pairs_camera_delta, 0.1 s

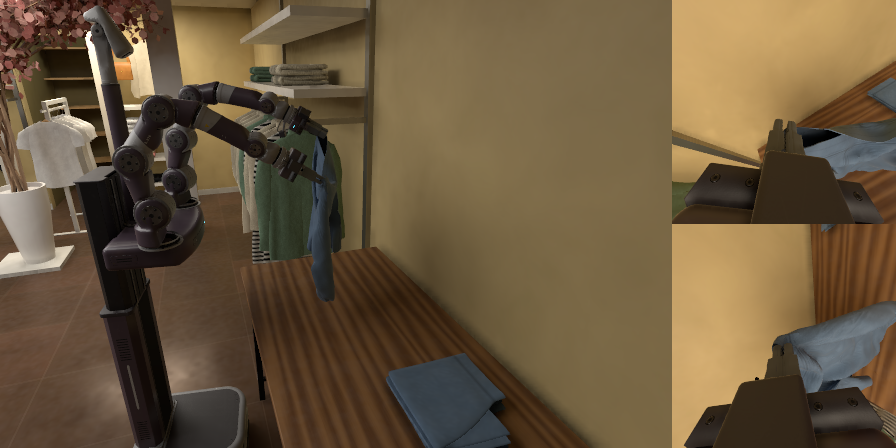R -56 -144 1270, 83 42 36, -49 87 11, 3. L -46 -338 1467, 87 43 23, -21 76 -62, 6. Base. Camera 877, -1 -93 -36

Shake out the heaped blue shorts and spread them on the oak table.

R: position x=+2 y=+12 z=+2 rotation rx=+0.3 ry=+1.0 rz=-0.9 grip=-1 | L: position x=+13 y=-4 z=-16 rotation rx=+6.3 ry=+4.3 rz=-0.1 grip=-1 | base forward=+0 left=+0 turn_left=+0.0
